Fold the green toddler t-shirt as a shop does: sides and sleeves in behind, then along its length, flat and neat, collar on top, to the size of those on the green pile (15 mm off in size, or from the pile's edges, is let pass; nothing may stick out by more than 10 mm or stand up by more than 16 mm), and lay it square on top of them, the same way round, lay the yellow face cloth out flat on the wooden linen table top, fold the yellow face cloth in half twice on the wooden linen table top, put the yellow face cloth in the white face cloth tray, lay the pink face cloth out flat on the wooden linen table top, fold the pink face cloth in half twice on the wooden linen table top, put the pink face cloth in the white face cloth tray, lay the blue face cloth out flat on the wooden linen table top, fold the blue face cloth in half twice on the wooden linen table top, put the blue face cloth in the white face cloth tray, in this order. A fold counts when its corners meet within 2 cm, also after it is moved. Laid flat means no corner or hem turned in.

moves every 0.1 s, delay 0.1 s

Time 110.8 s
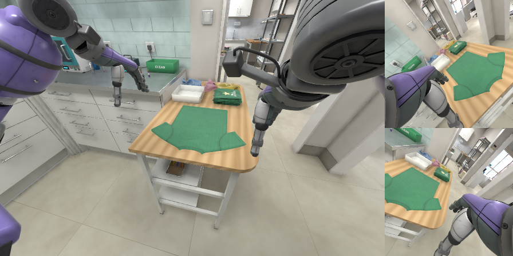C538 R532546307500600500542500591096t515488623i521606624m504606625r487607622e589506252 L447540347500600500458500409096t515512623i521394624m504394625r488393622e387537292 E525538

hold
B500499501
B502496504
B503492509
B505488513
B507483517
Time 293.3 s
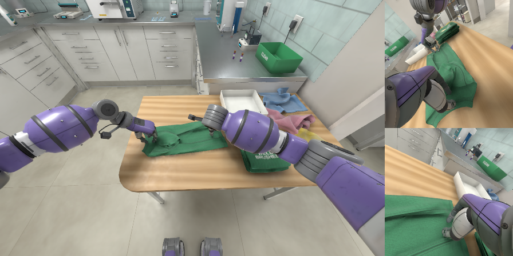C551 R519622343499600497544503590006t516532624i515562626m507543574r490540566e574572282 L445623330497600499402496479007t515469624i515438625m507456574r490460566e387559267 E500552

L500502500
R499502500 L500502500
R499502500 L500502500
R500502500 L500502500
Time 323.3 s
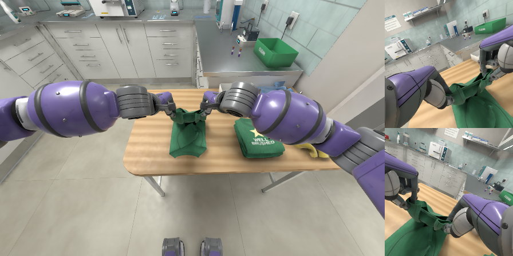C551 R505591342474596514492484598000t516541623i516557624m507545563r490543556e589561279 L475591341524596516500516401000t515461624i516444625m506455565r490458557e392542281 E500552

R500505485507501500500 L500505485507500499500
R500507484507500501500 L500506485507500500500
R501510484506500501500 L499510484506500500500e496510492
R501512484506500500500 L500512484506500500500e497510493
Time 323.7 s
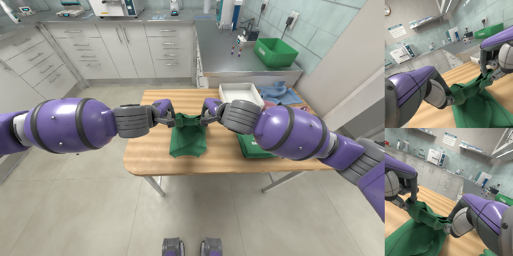C551 R505593337474594522493475597000t516541623i516557624m507545563r490543556e590564275 L475593336524594524500525403000t515461624i516444625m506455565r490458557e391546279 E500552

R500513485507500500500 L499514484507500500500
R500515485507500501500 L500514485507500500500
R500515486507500501500e503510485 L500515486507500500500
R500515487506501500500e502509487 L500515487506499500500
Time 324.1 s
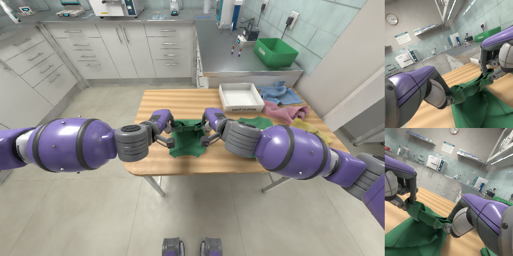C551 R506599330473591532494465593000t516541623i516557624m507545563r490543556e593570267 L475599329524591534500535406000t515461624i516444625m506455565r490458557e390552274 E500552

R499514489506501500500 L500515489505499500500
R499515490505501500500 L500514490505499500500
R500514492505501501500 L500514492505499500500
R500512493504501501500 L500513493504500500500
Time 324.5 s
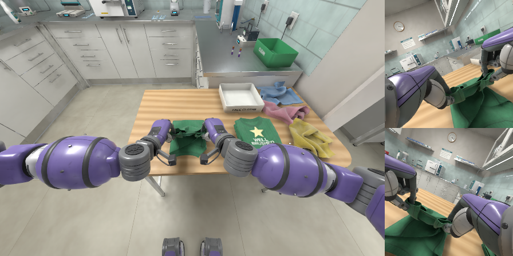C551 R505604326474588539494458591000t516541623i516557624m507545563r490543556e593574264 L475604325524588541501542409000t515461624i516444625m506455565r490458557e390557272 E500552

R500511493503500500500 L500511494503500500500
R500509495503500500500 L500509495503500500500
R500506497
L500502499
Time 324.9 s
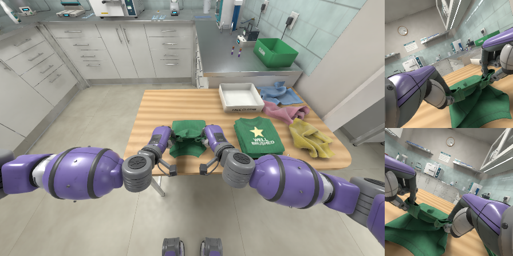C551 R505609324473586543495454589000t516541623i516557624m507545563r490543556e592577260 L475608323524586545501546411000t515461624i516444625m506455565r490458557e391561270 E500552

L500500500
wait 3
R500500501
L499500501
R500500501
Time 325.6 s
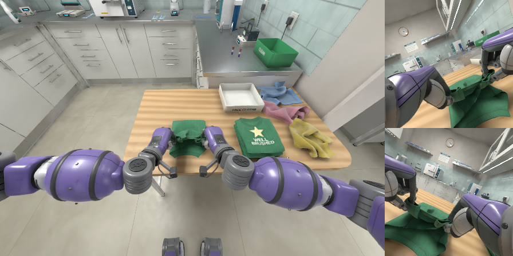C551 R505609324473586544495453588000t516541623i516557624m507545563r490543556e592577259 L475609322524586546501547412000t515461624i516444625m506455565r490458557e391562270 E500552

hold
hold
R501502498502500500500 L500502498502499500500
R501504496504500500500 L500505496504499500500
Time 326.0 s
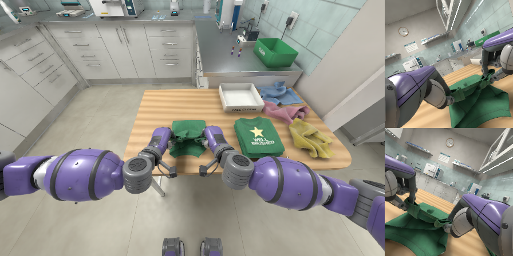C551 R505609324473586544495453588000t516541623i516557624m507545563r490543556e592577259 L475609323524586546501547412000t515461624i516444625m506455565r490458557e391561270 E500552

R501507494506500500500 L500508494506500500500e503508498
R500507493507500500500 L501508493507500500500
R500509493507501500500 L501509493508500500500
R500508494508501501500 L500509493508499500500
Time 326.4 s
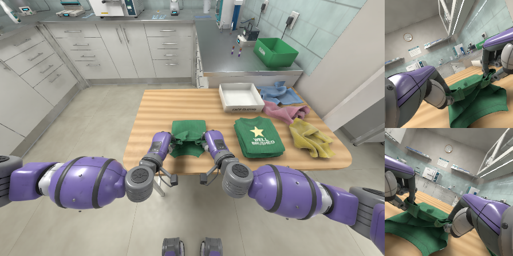C551 R506611322473582551495446584000t516541623i516557624m507545563r490543556e592579255 L475611320523581553502554416000t515461624i516444625m506455565r490458557e392564268 E500552

R500509494508501501500e498506491 L500510494508499501500
R500508494507501500500 L501508495507499500500
R500508496506501500500 L500508496506499500500
R500506497505500500500 L500506497505499500500
